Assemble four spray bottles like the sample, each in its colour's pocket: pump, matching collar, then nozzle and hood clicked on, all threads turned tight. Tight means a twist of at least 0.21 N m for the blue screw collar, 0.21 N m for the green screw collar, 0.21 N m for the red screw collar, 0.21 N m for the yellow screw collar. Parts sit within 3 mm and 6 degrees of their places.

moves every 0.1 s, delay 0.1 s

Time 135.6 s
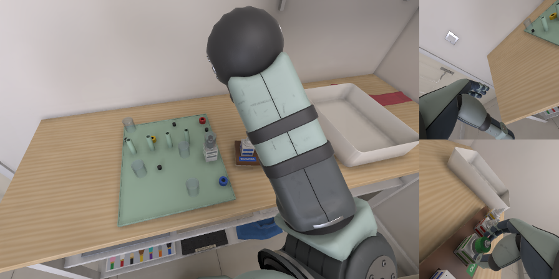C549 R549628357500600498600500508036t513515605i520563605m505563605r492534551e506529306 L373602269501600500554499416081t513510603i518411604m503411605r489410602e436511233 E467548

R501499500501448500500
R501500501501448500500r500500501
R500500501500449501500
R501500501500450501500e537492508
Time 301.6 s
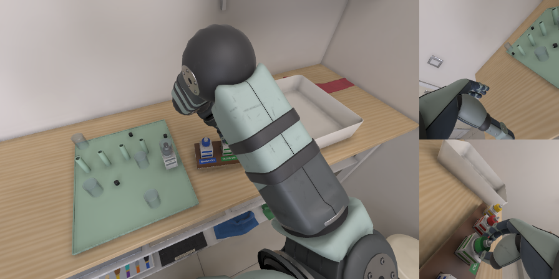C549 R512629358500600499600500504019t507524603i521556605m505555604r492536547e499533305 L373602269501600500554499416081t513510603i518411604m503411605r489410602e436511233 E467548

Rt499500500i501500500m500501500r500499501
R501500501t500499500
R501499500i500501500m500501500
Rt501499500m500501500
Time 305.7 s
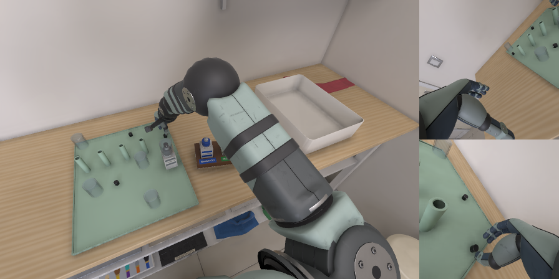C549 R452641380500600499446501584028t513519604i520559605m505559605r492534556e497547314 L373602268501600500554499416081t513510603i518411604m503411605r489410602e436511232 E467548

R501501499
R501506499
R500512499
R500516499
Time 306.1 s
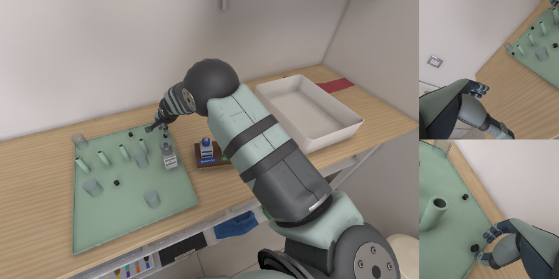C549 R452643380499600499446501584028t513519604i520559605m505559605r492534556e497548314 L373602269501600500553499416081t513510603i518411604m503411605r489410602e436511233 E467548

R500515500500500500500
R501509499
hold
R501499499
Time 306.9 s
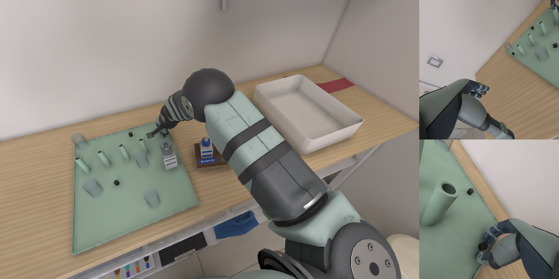C549 R451649380500600499446501584026t513520604i520558605m505558605r492534556e496553315 L373602269501600500554499416081t513510603i518411604m503411605r489410602e436511233 E467548

Rt500504500i500496500m500495500
Rt500504500i500496500m500495500
Ri500496500m500495500
Rt500504500i500496500m500495500
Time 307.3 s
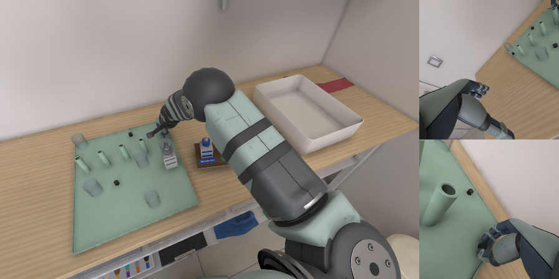C549 R451648380500600499446501584015t513525604i520553605m505552605r492534556e496552315 L373602269501600500554499416081t513510603i518411604m503411605r489410602e436511233 E467548

Rt500504500i500496500m500496500
R501498499t500501500m500499500
R501489499t500504499i500499500m500498499r500500499
R502478499t500508497i499498498m500496497r500500497
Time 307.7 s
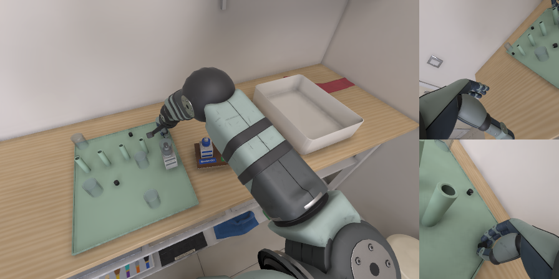C549 R451648380500600498446501584011t513526605i520550605m505549606r492534556e496552315 L373602269501600500554499416081t513510603i518411604m503411605r489410602e436511233 E467548

R504465498t500510497
R507456495t500508497i499497499m500496498
R515449491t500508497i499496499m500495498r500500498
R524448486499501499500t500508498r500500498
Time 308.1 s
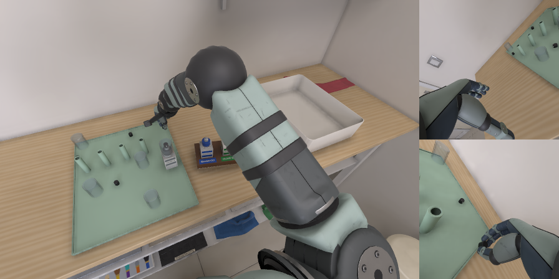C549 R453632379500600499446501584009t513529604i520550605m505549605r492534553e499542312 L373602268501600500554499416081t513510603i518411604m503411605r489410602e436511232 E467548

R536457479r500500498
R545470473
R551484470t500510497i500495499m499494498r500500498
R553495469t500511496
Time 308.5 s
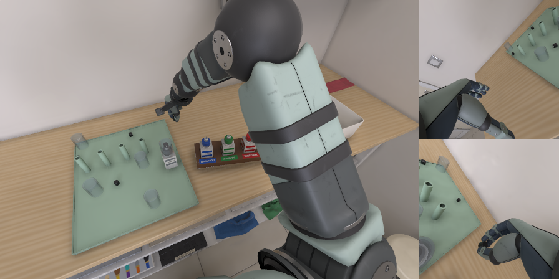C549 R469616370500600498447502585009t513528604i519550605m506549605r492534551e509524302 L373602269501600500553499416081t513510603i518411604m503411605r489410602e436511233 E467548

R549502471t500512496i499494498m499493497r500501498e523482486
R543504475t500510496i499495498m500494497r500501498e519487490
R531506481t500507498i499496499m500495498
R520507487r500501499
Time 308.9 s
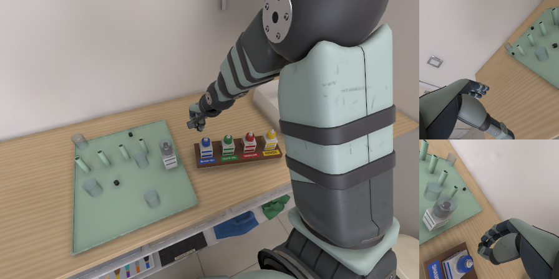C549 R489616358500600498447502585008t513529604i520549605m505548605r492535548e519515295 L373602269501600500553499416081t513510603i518411604m503411605r489410602e435511233 E467548

R510505494t500508498r500501499
hold
R501500499
hold
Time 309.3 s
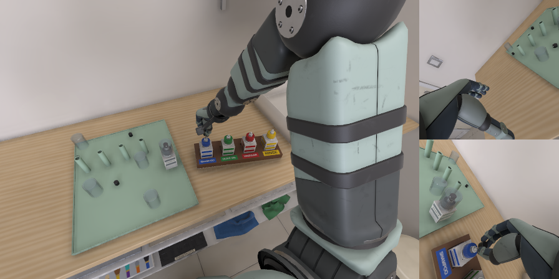C549 R492618356501600498447502585008t513528604i520549605m505548605r492536547e522514295 L373602269501600500553499416081t513510603i518411604m503411605r489410602e435511233 E467548

R501500499
R501503498
R502507496501500501500
R501509497
R501509499
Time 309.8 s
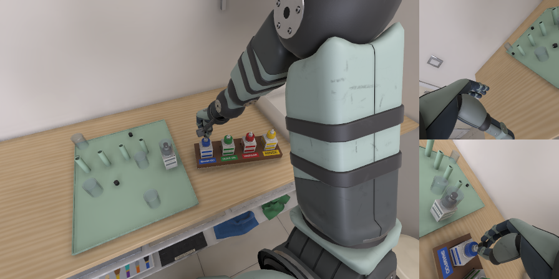C549 R492620356500600498447501585008t513528604i520549605m505548605r492536547e522515296 L373602269501600500554499416081t513510603i518411604m503411605r489410602e435511233 E467548

R500505499
hold
Rt500510497
Rt500512496i499495498m500494497
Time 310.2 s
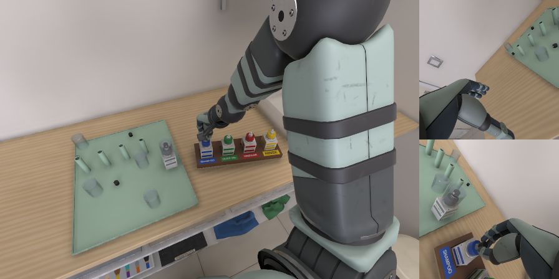C549 R492622355500600499447501585008t513528604i520549605m505548605r492536547e522516298 L373602269501600500554499416081t513510603i518411604m503411605r489410602e435511233 E467548

Rt500509497i499496498m500495498
Rt500503499i500499499m500498499
R500500499500501500500t500499500i500501500m500501500
hold
Rt500499500i500501500m500501500
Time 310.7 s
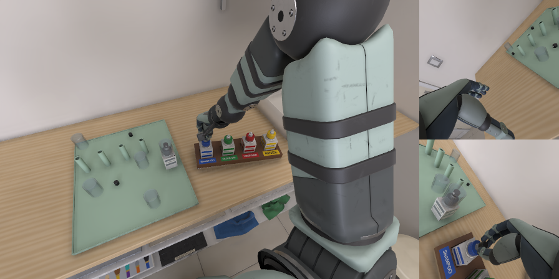C549 R492622355500600499447501585009t513527604i520550605m505549605r492536547e521516297 L373602269501600500554499416081t513510603i518411604m503411605r489410602e435511233 E467548

R501500499t500499500i500502500m500501500
R501498499t500497500i500504500m500503500
R501490499t500493500i500507500m500509500r500499502
R501481498500499500500i500507500m500510500r500499504
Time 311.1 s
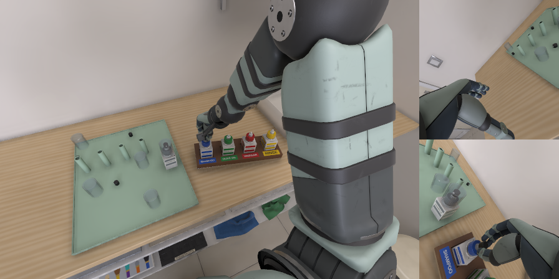C549 R493622355500600499448501585013t513526604i520552605m505550605r492536547e521516297 L373602269501600500554499416081t513510603i518411604m503411605r489410602e435511233 E467548

R501475490m500507500r500499504
R500475482m500502500r500499505
R499489481r500499504
R499504484r500499504
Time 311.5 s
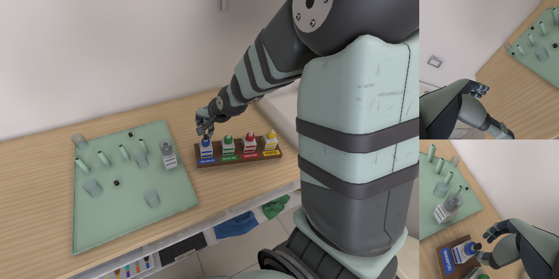C549 R492613352500600499447501585027t513520604i520559605m505559605r492534551e524511289 L373602269501600500553499416081t513510603i518411604m503411605r489410602e435511233 E467548

R499507492
R500503498
hold
hold
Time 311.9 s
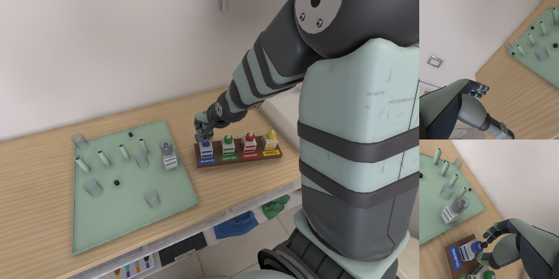C549 R492614348500600499447501585027t513519604i520559605m505559605r492533555e523510287 L373602269501600500553499416081t513510603i518411604m503411605r489410602e435511233 E467548

hold
B502506500
B505516500
B508527500
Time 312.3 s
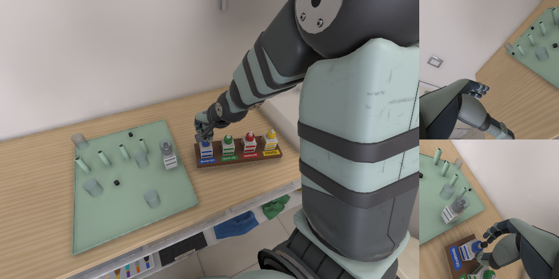C549 R492614348500600499447501585027t513519604i520559605m505559605r492533555e522510287 L373602269501600500554499416081t513510603i518411604m503411605r489410602e434511233 E467548

B511538500
B515547500
B517554500
B518559501
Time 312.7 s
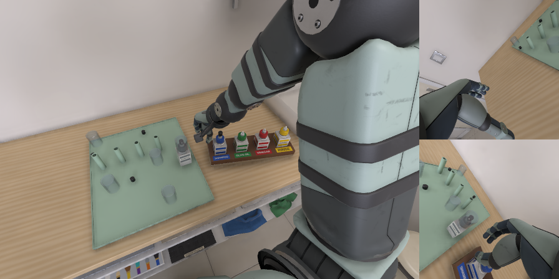C549 R491614348500600499447501585027t513519604i520559605m505559605r492533555e521510287 L372602269501600500554499416081t513510603i518411604m503411605r489410602e434511233 E467548

B519562501
B519563500
B519561500
B518558500
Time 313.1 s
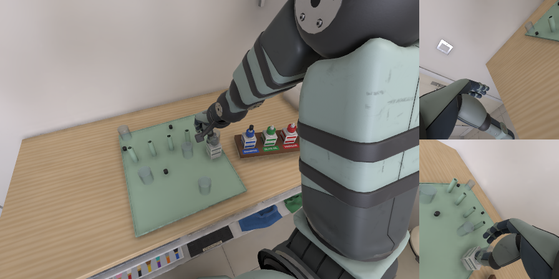C549 R492614348500600499447501585027t513519604i520559605m505559605r492533555e523510287 L373602269501600500554499416081t513510603i518411604m503411605r489410602e435511233 E467548

B516553501
B514546501
B511536500
B508526500
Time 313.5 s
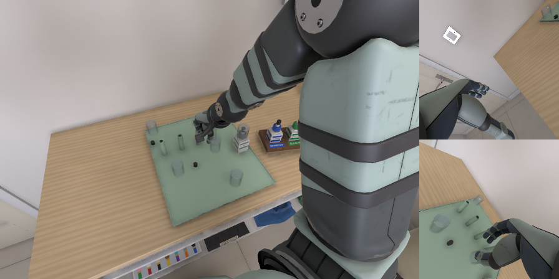C549 R492614348500600499447501585027t513519604i520559605m505559605r492533555e524510287 L373602269501600500553499416081t513510603i518411604m503411605r489410602e437511233 E467548

B505515500
R504500500
hold
hold
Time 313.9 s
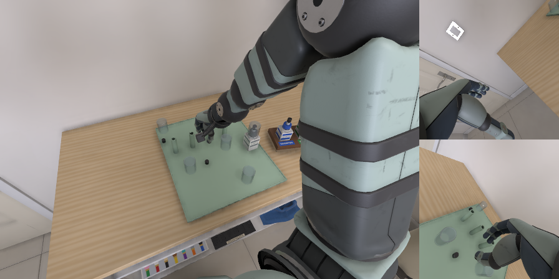C549 R493614348500600499447501585027t513519604i520559605m505559605r492533555e524510288 L374602269501600500553499415081t513510603i518411604m503411605r489410602e437511233 E467548

hold
hold
hold
hold
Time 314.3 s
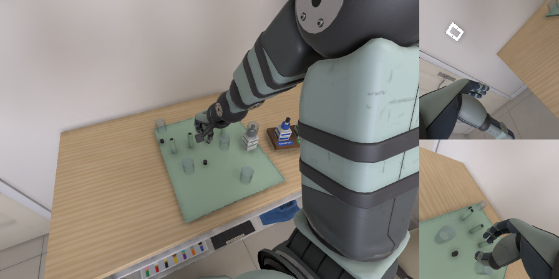C549 R492614348500600499447501585027t513519604i520559605m505559605r492533555e523510287 L373602269501600500554499416081t513510603i518411604m503411605r489410602e435511233 E467548

hold
R502508500
R501518501501500500500
R500530501
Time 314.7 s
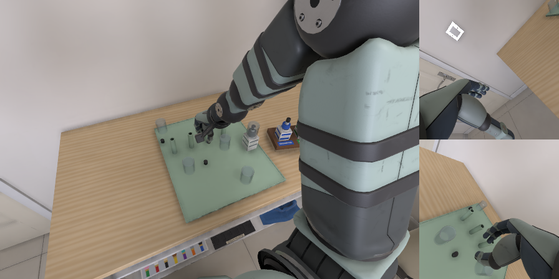C549 R492616348500600499447501585027t513519604i520559605m505559605r492533555e522511288 L373602269501600500554499416081t513510603i518411604m503411605r489410602e435511233 E467548

R500538501
R500541500
R500540499
R500537499
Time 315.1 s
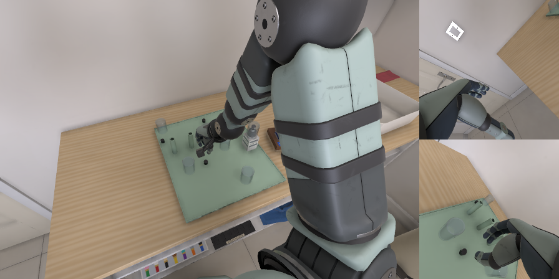C549 R492631348500600499447501585027t513519604i520559605m505559605r492533555e518519300 L373602269501600500553499416081t513510603i518411604m503411605r489410602e435511233 E467548

R500532500
R501526500
R501520499
R500511499
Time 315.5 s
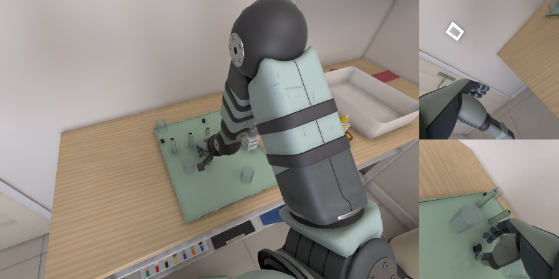C549 R492645348500600499447501585027t513519604i520559605m505559605r492533555e514529310 L373602269501600500554499416081t513510603i518411604m503411605r489410602e435511233 E467548

R500504499
hold
R501499499
Rt500501500m500499500
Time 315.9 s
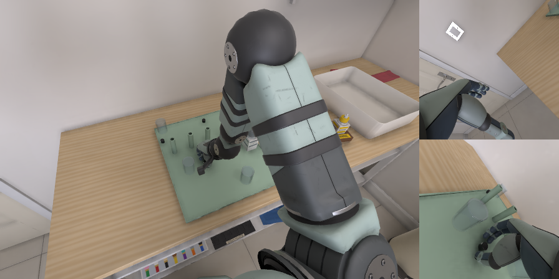C549 R492648348500600500447500585027t513519604i520559605m505559605r492533555e513532312 L373602269501600500554499416081t513510603i518411604m503411605r489410602e435511233 E467548

R501498499t500505500i500497500m500495500
R501497498
Rt500504500i500497500m501495500
Rt500504500i500497500m501495500
Ri500497500m500495500
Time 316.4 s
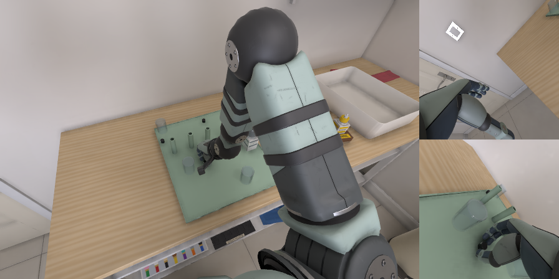C549 R492648348500600499447500585019t513524604i520556605m505554605r492533555e513531312 L373602269501600500553499416081t513510603i518411604m503411605r489410602e435511233 E467548

Rt500503500i500497500m500495500
Rt500504500i500496500m500496500
R501498500t499500500m500499500
R501490499t500499500i500496501
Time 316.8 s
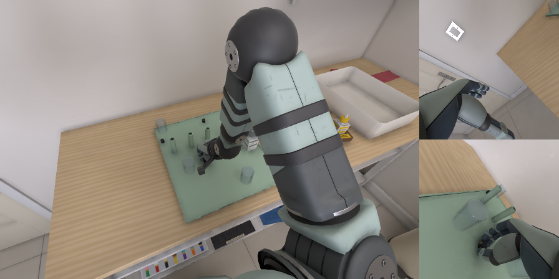C549 R492648348500600499447500585012t513526605i520552605m506549606r492533555e513531312 L373602269501600500553499416081t513510603i518411604m503411605r489410602e435511233 E467548

R502481499500501500500i500496501
R506470500500502500500t500503499i500501500m500498499
R510461502500504500500t500508498i499499498m500496498r500501499
R520456505500506500500r500500497
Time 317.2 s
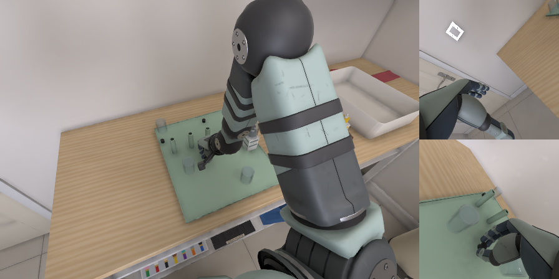C549 R493640348500600500448500585011t513525605i520549606m505549605r492533555e516525307 L373602269501600500554499416081t513510603i518411604m503411605r489410602e436511233 E467548

R531456509500508500500t500507498m500496498
R542463512499509500500t500508498i500497499m499495498r500500498
R549471515499510500500t500509498r500500498
R553479517500511500500m499494498r500500498
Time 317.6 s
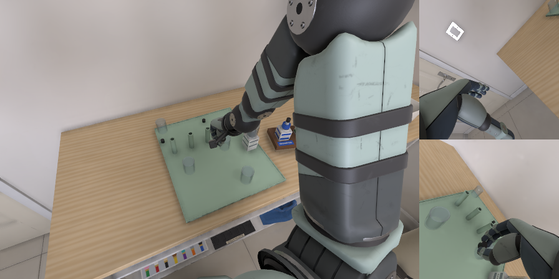C549 R505623352500600499458501591009t513528604i520550604m506549605r492534553e527513296 L373602269501600500553499416081t513510603i518411604m503411605r489410602e435511233 E467548

R555485518500511500500r500500498e524497497
R556491517500511500500r500500498e507501503
R556495518500511499500e492506511
R555497518500511499500r500501498e496509516
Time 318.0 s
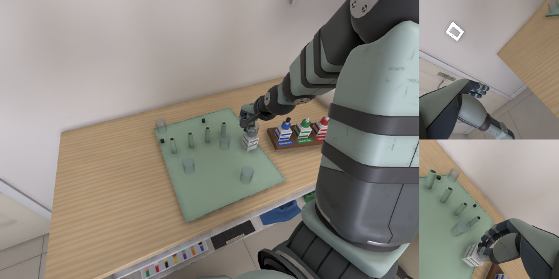C549 R528616360499600499473501596008t513528604i520550605m505548605r492534550e537511294 L373602269501600500553499416081t513510603i518411604m503411605r489410602e435511233 E467548

R556498518500511499500e512509516
R557499517500511500500e523509515
R558500517500512500500r500501499e526511514
R557501517500512500500
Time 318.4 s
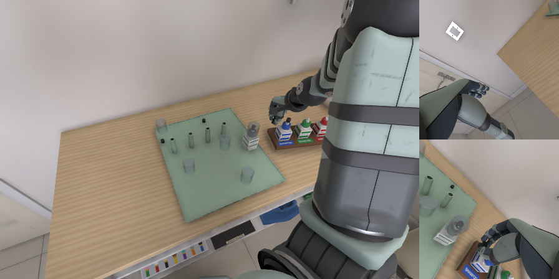C549 R553615368500600498489502599008t513528604i520550605m505548605r492535548e541515300 L373602269501600500553499416081t513510603i518411604m503411605r489410602e435511233 E467548

R554501517500511499500
R549501516500510499500
R542503513500508499500t500510497i499496499m500494497r500501499
R531505509501506500500
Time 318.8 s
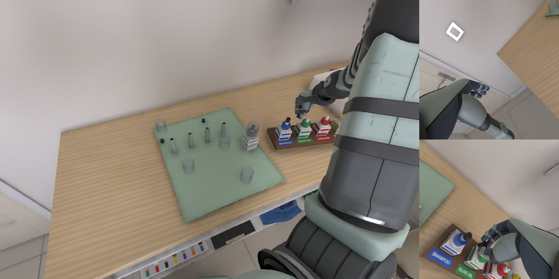C549 R576616376500600498506502600008t513528604i520550604m505548605r492536548e552520305 L373602269501600500553499416081t513510603i518411604m503411605r489410602e435511233 E467548

R519506505501504500500t499511496i499495499m500493497
R509504502t499509497i499496499m500494497
hold
Ri499497499
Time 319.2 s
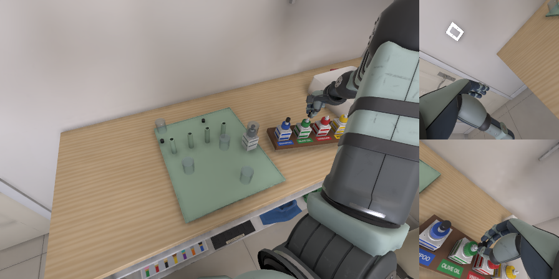C549 R586619379500600498512502599008t513529604i520549605m505548605r492536547e557525308 L373602269501600500553499416081t513510603i518411604m503411605r489410602e435511233 E467548

hold
R500499498500501500500
hold
R499500499
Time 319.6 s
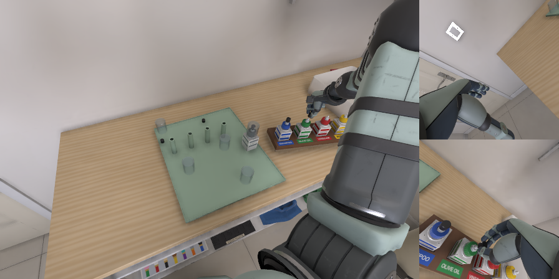C549 R586619379500600498513502599008t513528604i519550605m505548605r492536547e557525308 L373602269501600500554499416081t513510603i518411604m503411605r489410602e435511233 E467548

R498503499501501500500
R499506498
R499508498
R499506499
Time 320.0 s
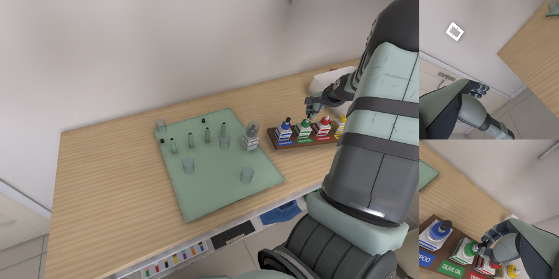C549 R586620379500600499514501599008t513528604i519550605m505548605r492536547e557525309 L373602269501600500554499416081t513510603i518411604m503411605r489410602e435511233 E467548

hold
hold
R500500498500501501500t499508497m500495498
Rt500503499i500499499m500498499
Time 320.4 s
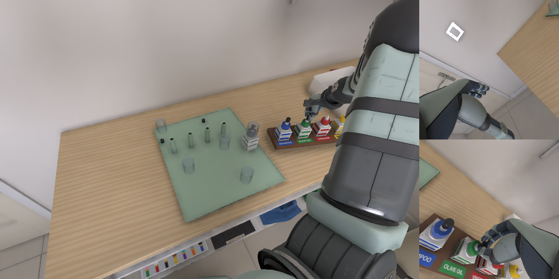C549 R586622379500600499514501599008t513528604i519549605m505548605r492536547e557526310 L373602269501600500554499416081t513510603i518411604m503411605r489410602e435511233 E467548

Rt500499500i500501500m500501500
hold
Rt500499500i500501500m500501500
R500498499t500499500i500501500m500501500
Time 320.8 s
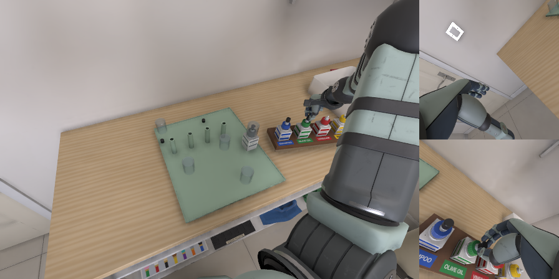C549 R586622379500600499515501599011t513527604i520550605m505549605r492536547e558526309 L373602269501600500554499416081t513510603i518411604m503411605r489410602e435511233 E467548

R500491499t500497500i500504500m500503500
R497482499t500494500i500507500m500509500r500499502
R486479502501501499500t500494500i500507500m500509500r500498505
R473480505501504499500r500498505
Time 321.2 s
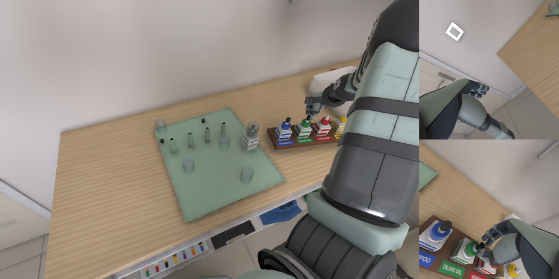C549 R585619379499600499515501599017t512524604i520554605m505553605r492536547e556524308 L373602269501600500553499416081t513510603i518411604m503411605r489410602e435511233 E467548

R457486509500506500500r500498505
R446493513500508500500r500499504
R442497514500509500500
R441497514500508500500r500500502
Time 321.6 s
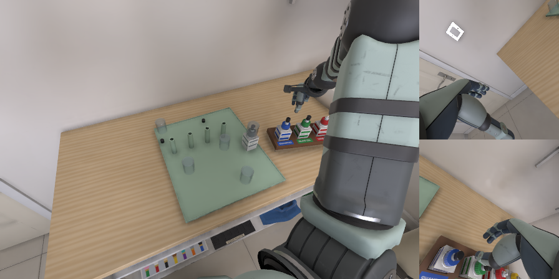C549 R568613384500600499523501597027t512520604i520559605m505559605r492533553e543521307 L373602269501600500554499416081t513510603i518411604m503411605r489410602e435511233 E467548

R441497513500508500500
R441498513500509500500
R441500514500509500500
R441501514501508500500
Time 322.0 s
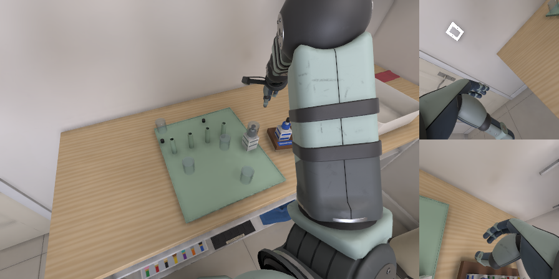C549 R543613390500600499535501594027t512520604i520559605m505559605r492533555e525523308 L373602269501600500554499416081t513510603i518411604m503411605r489410602e435511233 E467548

R441503514501508500500
R442506514500508501500
R443512513500508501500
R445518513500508500500
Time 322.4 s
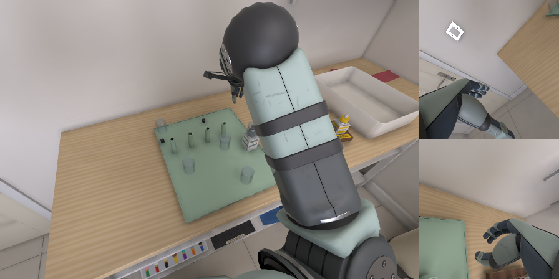C549 R518615396500600499546501589027t512520604i520559605m505559605r492533555e510530310 L373602269501600500554499416081t513510603i518411604m503411605r489410602e436511233 E467548

R449527512501508500500
R455534510501507500500
R467539507500505500500
R480539505500504500500
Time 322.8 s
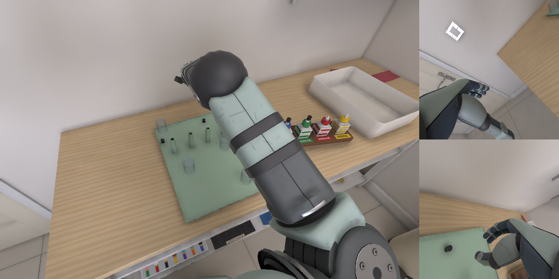C549 R496626402500600499557501582027t512520604i520559605m505559605r492533555e499548315 L373602269501600500554499416081t513510603i518411604m503411605r489410602e436511233 E467548

R491532502
R497523500501501501500
R500511500
R501503499
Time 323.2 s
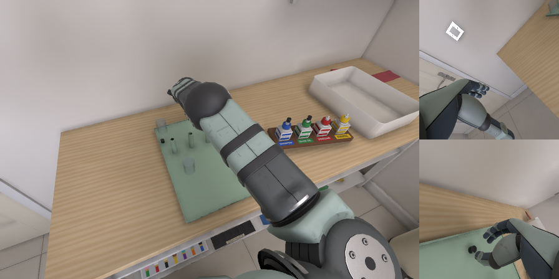C549 R490641403500600499560501580027t512520604i520559605m505559605r492533555e496561318 L373602268501600500554499416081t513510603i518411604m503411605r489410602e436511232 E467548

R501499499500500500500
hold
hold
R502506498
R502512498499500500500
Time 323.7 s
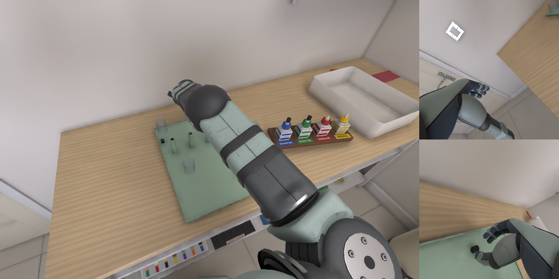C549 R490642403500600500560501580027t512520604i520559605m505559605r492533555e496562319 L373602269501600500553499416081t513510603i518411604m503411605r489410602e436511232 E467548

R501516498
R500514499
R501509499
hold
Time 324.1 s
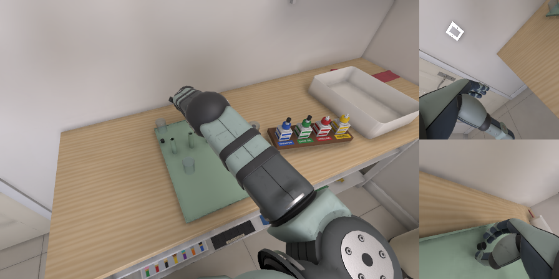C549 R490649403500600498560502580027t512520604i520559605m505559605r492533555e496567320 L373602269501600500553499416081t513510603i518411604m503411605r489410602e436511232 E467548

hold
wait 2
R500499499t500501500m500499500
R500498498t500505500i500497500m500495500
R500499498500501500500
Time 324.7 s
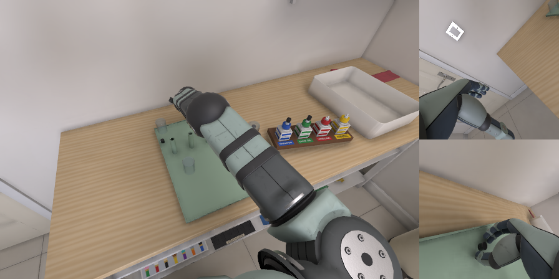C549 R490649403500600498560501580026t512520604i520559605m505559605r492533555e496567320 L373602269501600500554499416081t513510603i518411604m503411605r489410602e436511232 E467548

Rt500504500m500495500
R501499499t500504500i500497500m500495500
R501499499500499500500i500497500m500495500
Rt500504500m500495500
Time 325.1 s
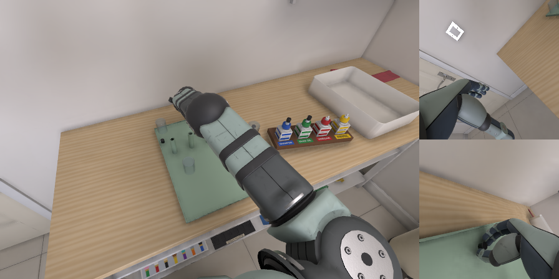C549 R490648403500600498561501579016t513525604i520555605m505552605r492533555e496568320 L373602269501600500554499416081t513510603i518411604m503411605r489410602e436511232 E467548

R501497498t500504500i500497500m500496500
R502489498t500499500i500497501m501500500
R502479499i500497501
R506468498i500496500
